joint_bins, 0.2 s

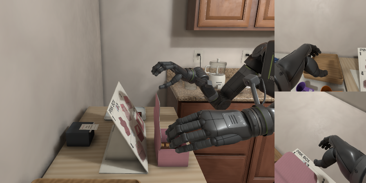R joints 32 9 -32 110 -6 -33 20, 571 10 338, 85 32 -43, 34 29 89, 54, tips 15 12 124, 21 81 125, 4 81 125, -12 82 122, -28 84 109. L joints 18 74 -13 108 43 -32 72, 547 406 297, 61 -40 -69, -78 -44 -43, 70, tips 15 -4 124, 21 -89 125, 4 -89 125, -12 -90 122, -28 -91 109. Torso joints 386. Base. Camera 652 835 540, 1 -96 -29, -100 -1 0

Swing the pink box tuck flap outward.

119 100 145 105 91 156 141 144 128 128 128 128 128 128 128 128 128 128 128 128 128 128 128 148 109 100 118 121 137 92 187 128 128 128 128 128 128 128 128 128 128 128 128 128 128 128 127 128 128 128
